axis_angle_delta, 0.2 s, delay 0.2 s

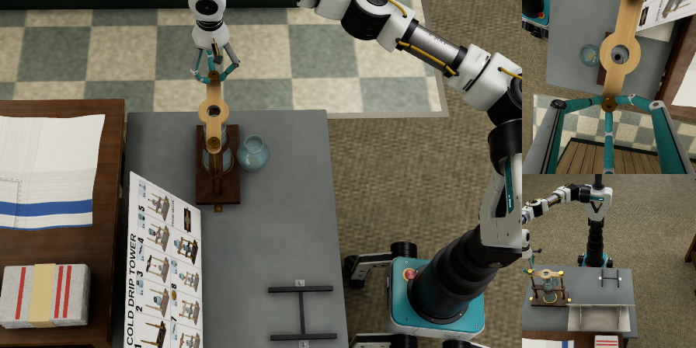R 736 -305 313, 0 0 -100, 98 -18 0, 25, tips 0 -18 201, 16 10 200, -17 9 200. Camera 561 590 1614, 2 -44 -90, -99 -10 3

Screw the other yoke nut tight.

position: 0.0 -0.1 -0.1; rotation: -0.04 0.13 0.99 0.6; gripper: 0.7; thumb: 0.0 2.0 -0.9; index: -2.4 -1.5 -1.2; middle: 2.5 -1.4 -1.2
